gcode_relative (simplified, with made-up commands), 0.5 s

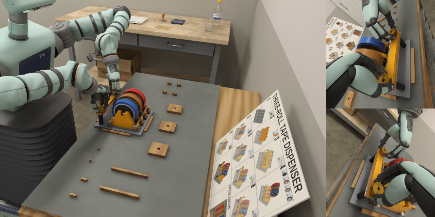R 445 -64 98, 0 0 -100, 31 95 -1, 18, tips 7 23 104, 20 53 105, 5 55 105. L 447 66 98, 0 1 -100, -68 74 1, 18, tips 18 -23 104, 20 -54 105, 5 -53 105. Base. Camera 853 -788 621, -18 82 -54, 97 25 5

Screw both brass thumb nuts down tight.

T1 G91 G1 X0.7 Y0.5 Z-0.8 A0.0 B0.0 C-34.0 S0.4
T1 M100 (thumb) 3.9 4.1 -2.8
T1 M100 (index) 0.1 -2.9 -1.4
T1 M100 (middle) 0.2 -2.0 -0.6
T2 G91 G1 X-0.1 Y-1.2 Z-0.2 A-0.2 B0.3 C-34.0 S0.0
T2 M100 (thumb) -3.6 -4.2 -2.9
T2 M100 (index) 0.1 2.2 -1.3
T2 M100 (middle) -0.2 1.5 -0.5
